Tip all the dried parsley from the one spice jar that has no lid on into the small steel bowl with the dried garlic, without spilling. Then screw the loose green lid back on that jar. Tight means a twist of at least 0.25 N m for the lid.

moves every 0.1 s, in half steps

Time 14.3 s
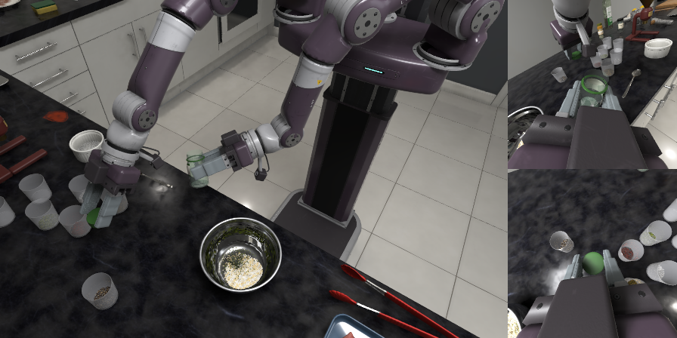C547 R423640341460575448421500562041e481555415 L468640373409526466479541589042e547561403

L503500503504500500500
R517496511 L499530513529496509500
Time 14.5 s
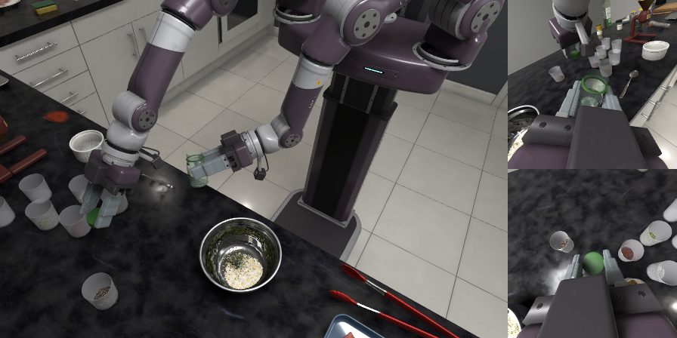C547 R423640341460575448421500562041e481555415 L468640373409526467479539589042e547561403

R533496526501498502500 L488568530561492520500
R549496541500496500500 L490580531558494519500
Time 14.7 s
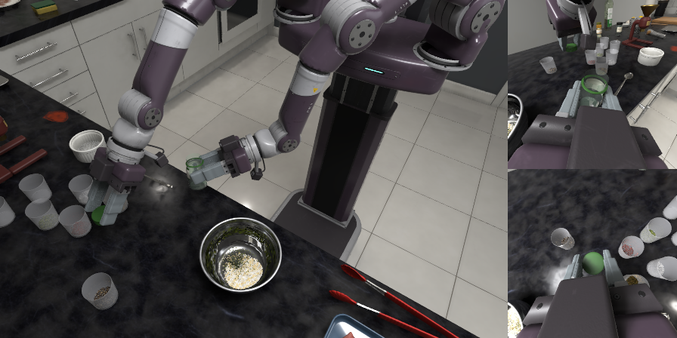C547 R426640343459575448421500562041e482551415 L467647376408526470474518595042e546568404

R562494552502494499500 L499570520536496512500
R574494560501494497500 L503552508517498505500
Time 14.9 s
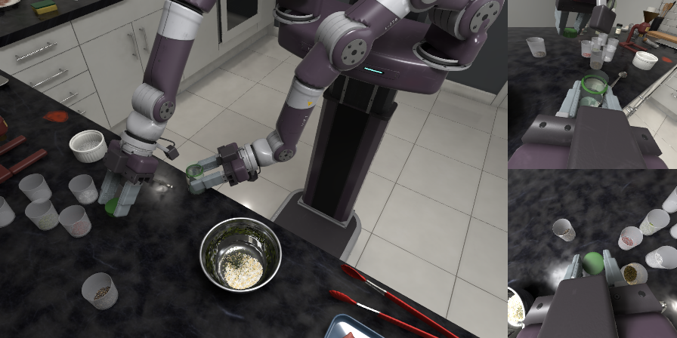C547 R432639349460575447420500560041e484544417 L466656378408526472471502596042e545577404

R581496562501494497500 L507534502
R583496563500494500500 L506516500
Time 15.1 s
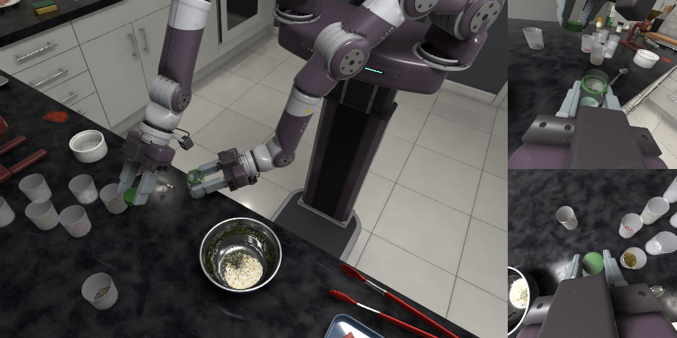C547 R440639356462575446419500558041e486538418 L466660378408526472471500596042e546581404

R581496564500492500500 L504504500
R579496564502492499500
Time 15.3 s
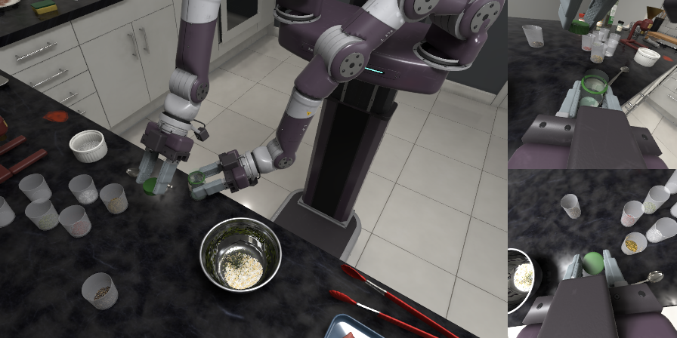C547 R449639362463575445417500556041e488533420 L466660378408526472471500596042e546581404

R579498564502494499500
R573500558500496500500
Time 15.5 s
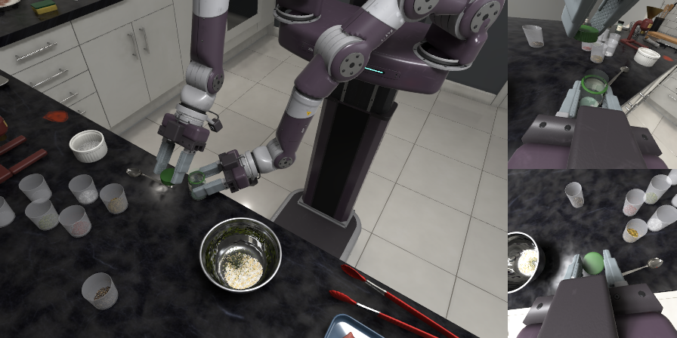C547 R457638369464575445416500555041e491530421 L466660378408526472471500596042e546581404

R564504551
R546510536
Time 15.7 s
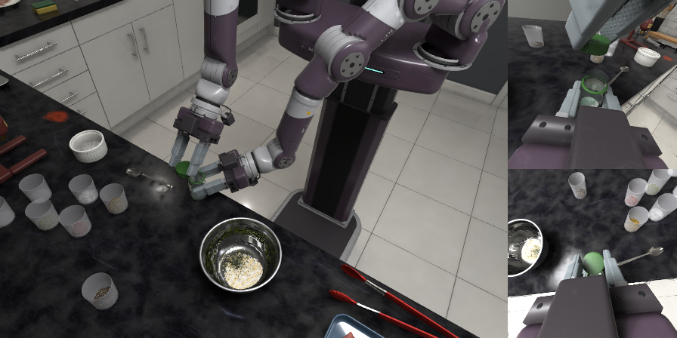C547 R462639374464575444416500554041e493528421 L466660378408526472471500596042e546581404

R531518525
R518514513
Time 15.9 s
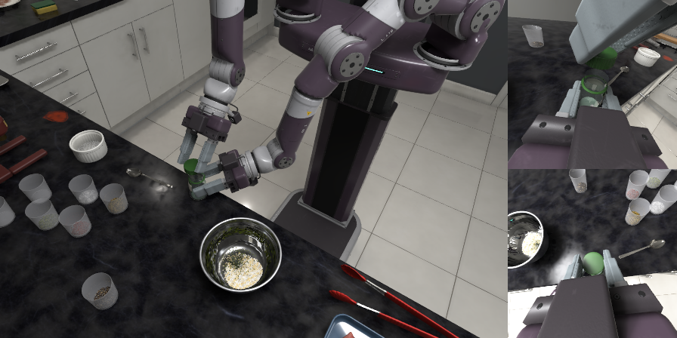C547 R467641378465575444416500554041e494530421 L466660378408526472471500596042e546581404

hold
hold
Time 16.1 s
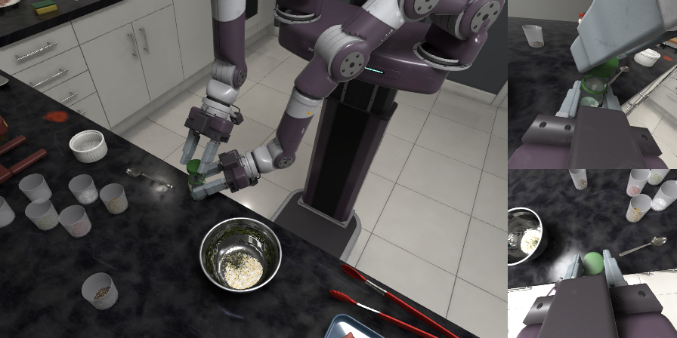C547 R467642378465575444416500554041e494530420 L466660378408526472471500596042e546581404

hold
hold
hold
R502498499
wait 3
R503502501
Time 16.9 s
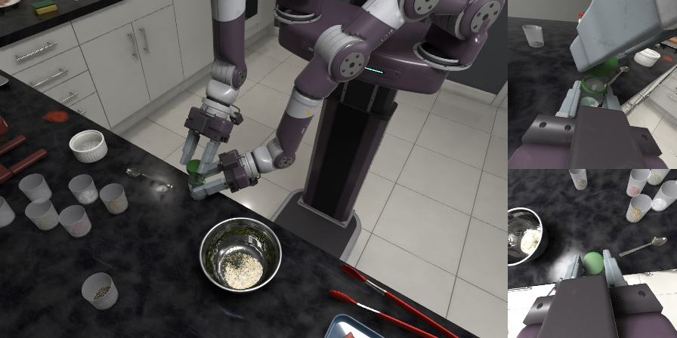C547 R467642378465575444416500554041e494530420 L466660378408526472471500596042e546581404

R503506501
R503508501
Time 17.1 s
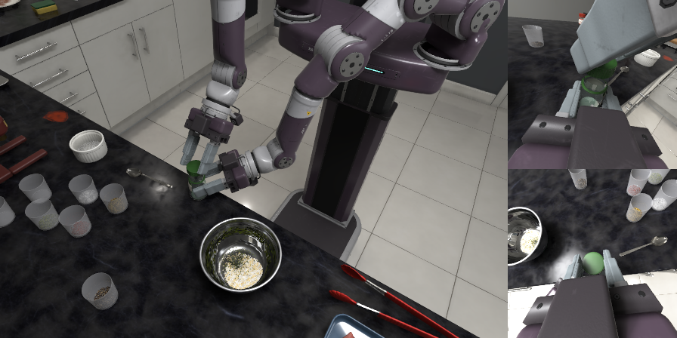C547 R467642378465575444416500554041e494531420 L466660378408526472471500596042e546581404

R503508501
R503508501
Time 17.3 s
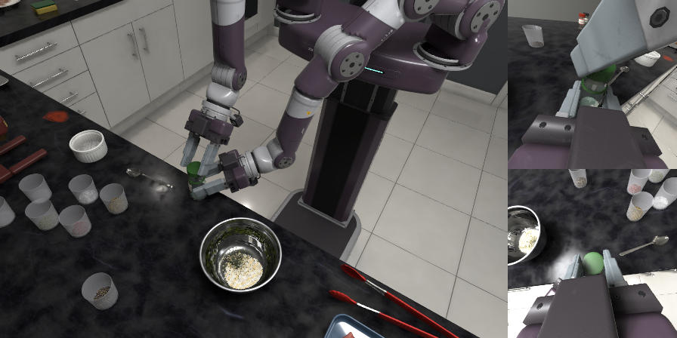C547 R467644378465575444416500554041e493532420 L466660378408526472471500596042e546581404

R503508501
R503506501
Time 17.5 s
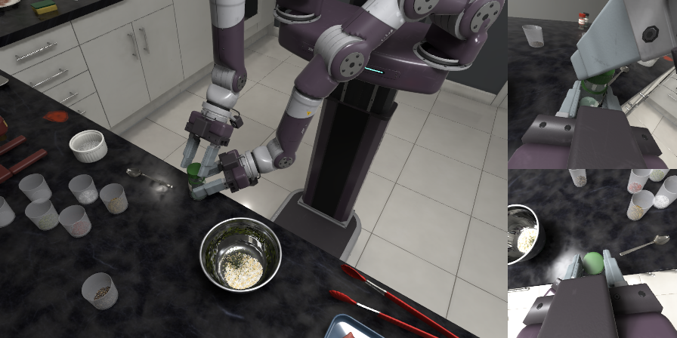C547 R467645378465575444416500554041e493533419 L466660378408526472471500596042e546581404

R503504501
R503504501
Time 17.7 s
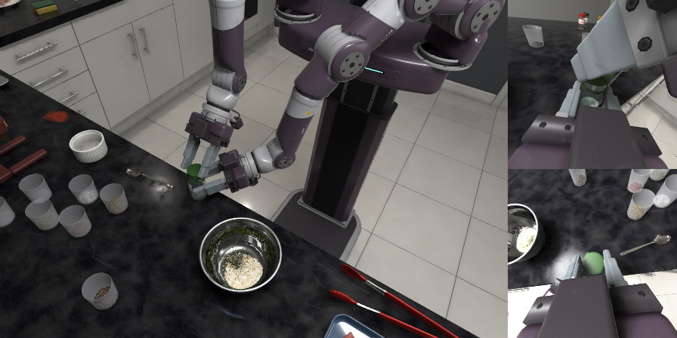C547 R467646378465575444416500554041e493534419 L466660378408526472471500596042e546581404

R502504499
R502504499
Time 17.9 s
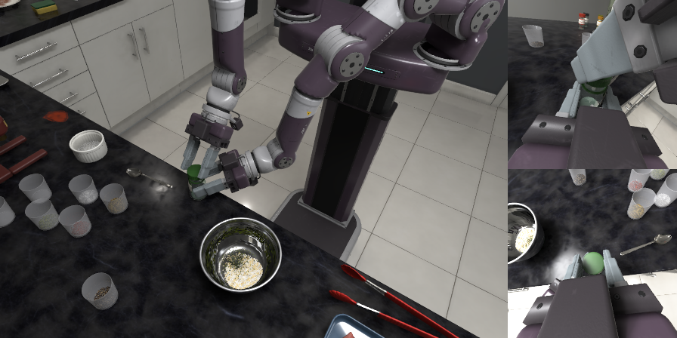C547 R467646378465575444416500554041e493535419 L466660378408526472471500596042e546581404

R503504501
R503506501
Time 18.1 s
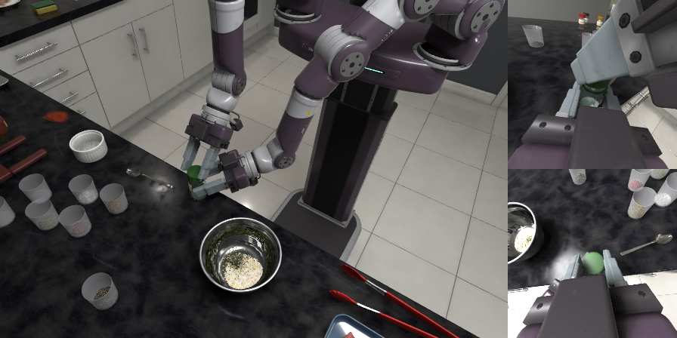C547 R467647378465575444416500554041e493535419 L466660378408526472471500596042e546581404

R503506501
hold
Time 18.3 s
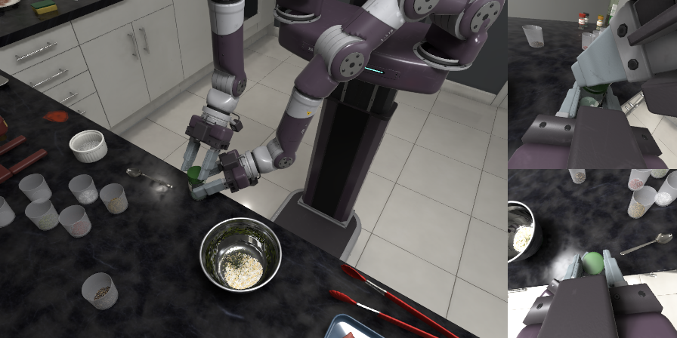C547 R467648378464575445416500554041e493536418 L466660378408526472471500596042e546581404

R503498501
hold
hold
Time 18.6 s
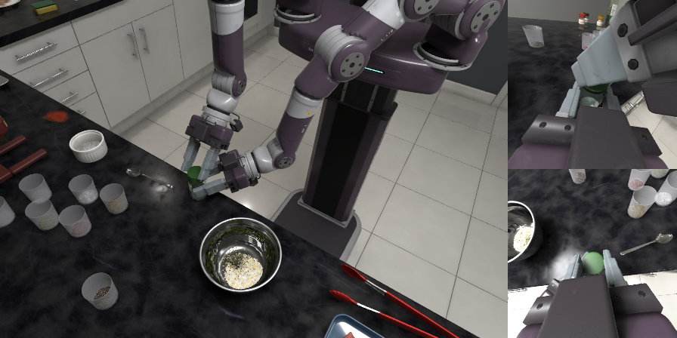C547 R467648378465575445416500554041e492536419 L466660378408526472471500596042e546581404

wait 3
R502498499500500500510
R502498499500500500508
hold
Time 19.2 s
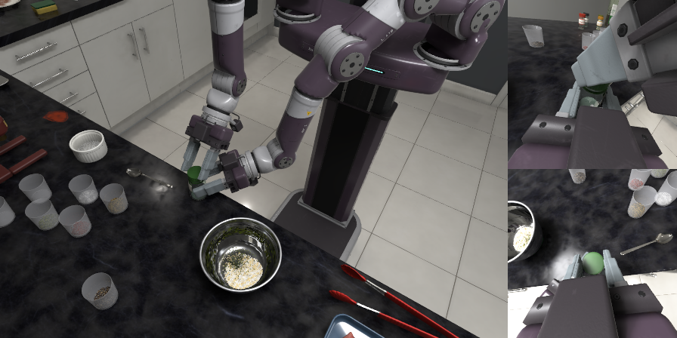C547 R467648378465575445416500554041e493536418 L466660378408526472471500596042e546581404

hold
hold
